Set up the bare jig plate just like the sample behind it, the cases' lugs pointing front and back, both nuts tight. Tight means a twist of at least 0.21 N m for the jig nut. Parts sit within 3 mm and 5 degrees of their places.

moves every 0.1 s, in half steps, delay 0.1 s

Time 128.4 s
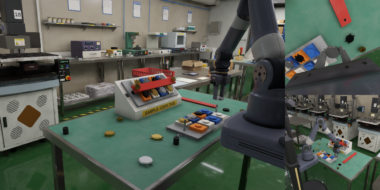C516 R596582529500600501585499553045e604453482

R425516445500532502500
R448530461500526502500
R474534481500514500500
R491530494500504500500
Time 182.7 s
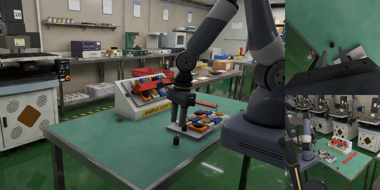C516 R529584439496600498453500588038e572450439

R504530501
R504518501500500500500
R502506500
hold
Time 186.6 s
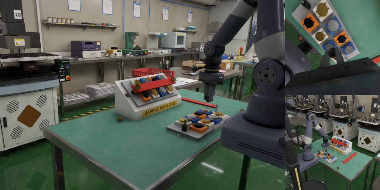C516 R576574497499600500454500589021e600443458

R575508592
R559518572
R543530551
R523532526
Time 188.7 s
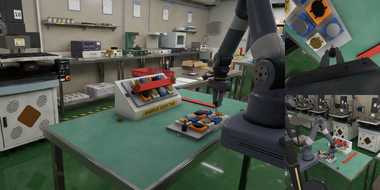C516 R594587519500600500454500589021e602452482

R502538500
R502538500
R500528500
R500518500500500500510
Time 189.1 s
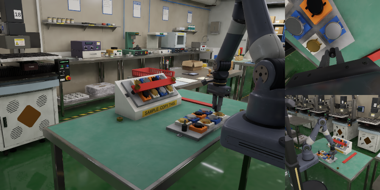C516 R594595519500600500454500589021e601457488

R500508500500500500508
hold
R500500498
R502496499
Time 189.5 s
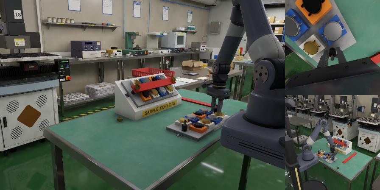C516 R593597519500600500454500589029e600459491

R502480499
R500458500500502500500
R498434508500516500500
R494422523500530500529
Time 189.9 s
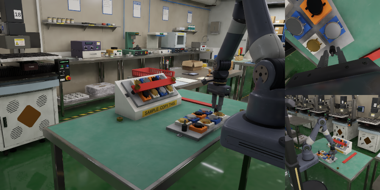C516 R593591519500600500456500590029e601456487

R485428554500540500500
R476444583500546500500
R469466606500552500500
R466486615500552500500
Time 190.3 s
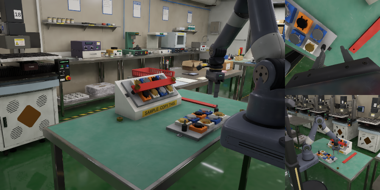C516 R589577536500600500491500600058e602453482

R464496623500554500500
R467500622500552500500
R467502622502554500500
R468506618502552500500
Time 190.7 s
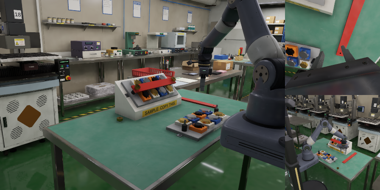C516 R582577559501600499525500597058e598461494

R470524610502552500500
R474544592501548502500
R484558560501538502500
R493560527502530500500
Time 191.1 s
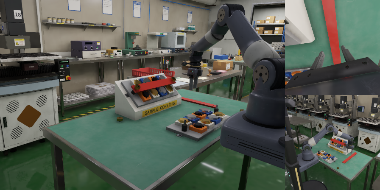C516 R575584581500600499559501581058e594478509

R498550508
R500532502502504500500
R500518498
R502506499
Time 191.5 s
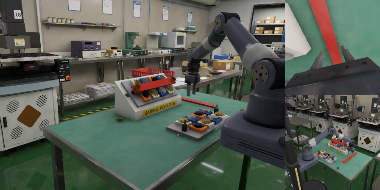C516 R574593583500600500567500574058e593487514

hold
hold
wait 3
R501498496
hold
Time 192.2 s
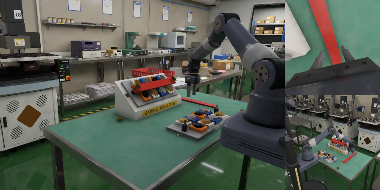C516 R575594583500600500567500574058e593487515

hold
hold
R500516498
R500534498
R500540498
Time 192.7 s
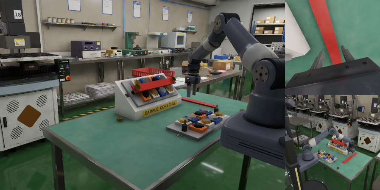C516 R575595583500600500567500574058e593488515

R500534500
R500520498
R500506498
hold
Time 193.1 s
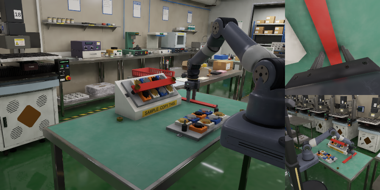C516 R575603583500600500567500574058e592492517

R500498498500502500472
hold
hold
hold
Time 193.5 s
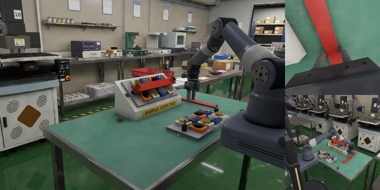C516 R575602583500600500567500574043e592492517

hold
hold
R500476498502496500500
R500448498502490500500
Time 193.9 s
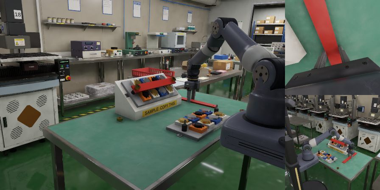C516 R575602582500600500567500574042e592492517

R500412498500482500500
R503386497500474500500
R503374497500470500500
R503374495500470500500
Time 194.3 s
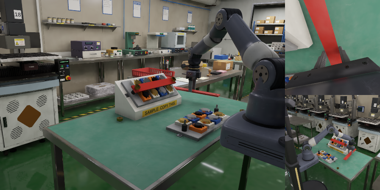C516 R575583582500600501555500584042e593482512

R503374495500470500500
R506372493500470500500
R509374488500470500500
R512384482500472500500
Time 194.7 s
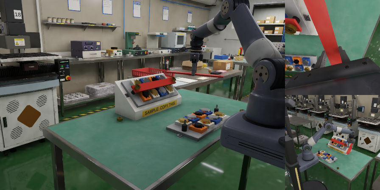C516 R576556581500600500534500594042e596471504

R518404476500476500500
R525434465500480500500
R528466441500478500500
R526486416500476500500
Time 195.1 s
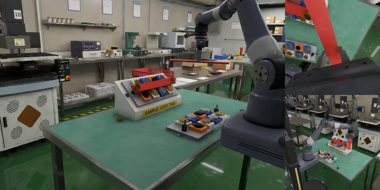C516 R581538573500600501514500599042e600459492

R509496395500474500500
R488498380500472500500
R476498377498470500500
R474496377498470500500
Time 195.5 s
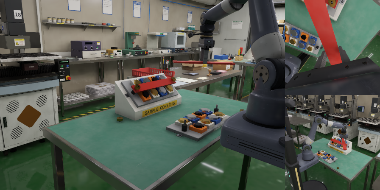C516 R580538552500600501496499600042e602450477

R474496377498470500500
R474500377500468500500
R473508379500468500500
R475516383498470500500
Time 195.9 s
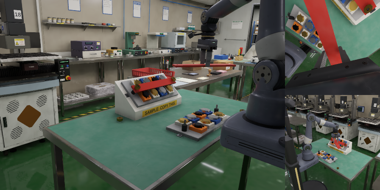C516 R575539526500600501472499596042e604443457

R477534388498470500500
R479552398498470501500
R480572411498470501500
R483590426500470500500
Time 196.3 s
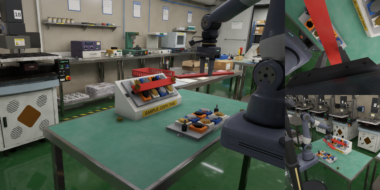C516 R569550500500600500448500586042e608441443

R488604446500470500500
R492610465500470500500
R494602480500474502500
R498584491500480502500
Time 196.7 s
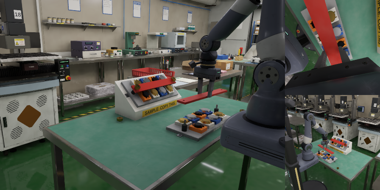C516 R567573491500600501431499572042e598443455

R500560498500488500500
R500536502
R500516500
R500504500
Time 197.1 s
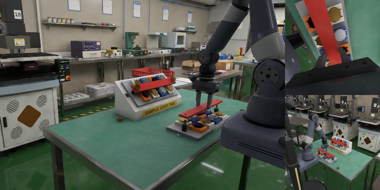C516 R567583491500600501427499569042e591446463

R502500500
hold
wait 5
R500498502
hold
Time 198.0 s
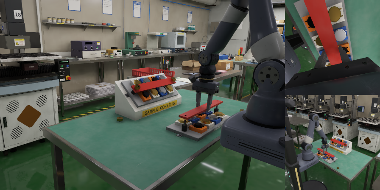C516 R567583491500600501427499569042e590447464

R502498500
hold
hold
R502504500
R502512500
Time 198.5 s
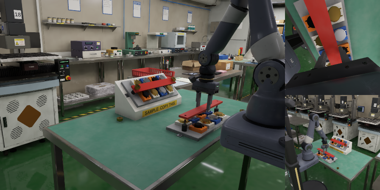C516 R567584491500600501427499569042e590447464

R502516500
R502516500
R502514500
R502512500
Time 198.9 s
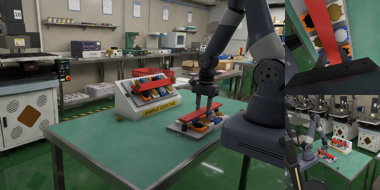C516 R568587491500600501427499569042e588449467

R502506500
hold
hold
R500506500
R500512500
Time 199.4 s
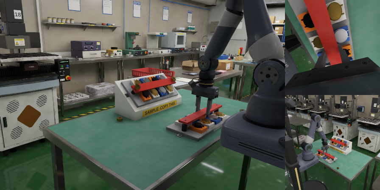C516 R568589491500600501427499569042e586450469

R502514500
R502510500500500500510
R502506500500500500507
hold
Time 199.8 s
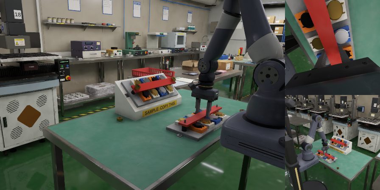C516 R568592491500600501427499569044e584452471

hold
R500496498
R499476498500498498500
R494456499500496498496
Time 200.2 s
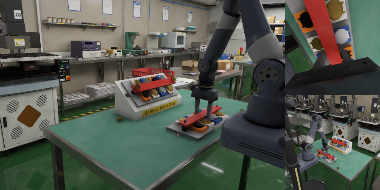C516 R568592491500600501427499569049e584452472

R470448497503494497500
R442454494505492495500
R412470491508488494500
R394488489508486494500
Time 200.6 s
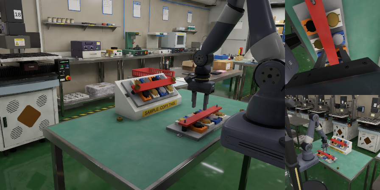C516 R561582490503600503424500565045e587447462

R382496488508486494500
R382498488508486494500
R382500488509486496500
R382500488509484496500
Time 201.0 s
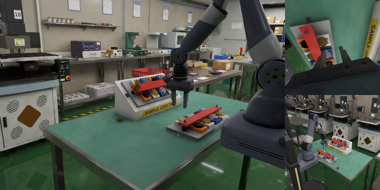C516 R536580487508599510418501557045e574451459

R382500488509484496500
R379498490509486496500
R381498492509486496500
R383498499509486496500
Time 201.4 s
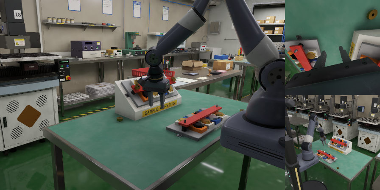C516 R510581484510598518412500547045e559460456

R382498513509486496500
R386500530511484496500
R400510542511486498500
R415520547508488500500
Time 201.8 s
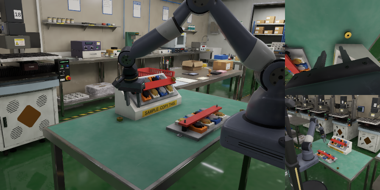C516 R481581487511596527407501536045e541477455

R446534536506490499500
R472546522506492499500
R492540508
R500528502
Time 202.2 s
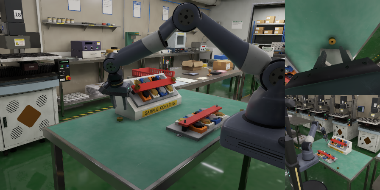C516 R471588493511594532405501531045e535487457

R502516500
hold
R504500501
hold
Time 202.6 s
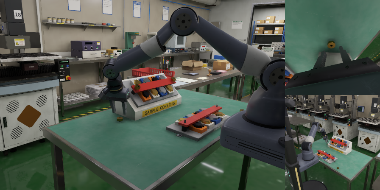C516 R470593494510594533405500530045e533490458

hold
R502498500
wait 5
R502516499
R502534499
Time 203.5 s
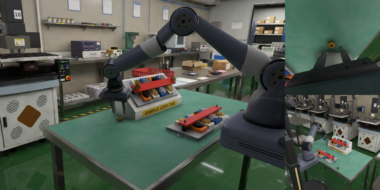C516 R471593494510594533405500530045e534490458

R502540500
R502532500
R504522501
hold
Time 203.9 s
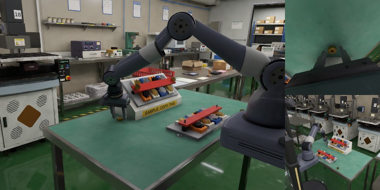C516 R471600494510594533405500530045e531494458

hold
R502498499500498500473
hold
hold
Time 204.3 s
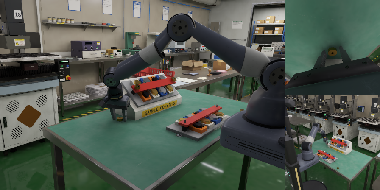C516 R471602494510594533404500529040e531495458

hold
hold
hold
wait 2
R504474501500496500500
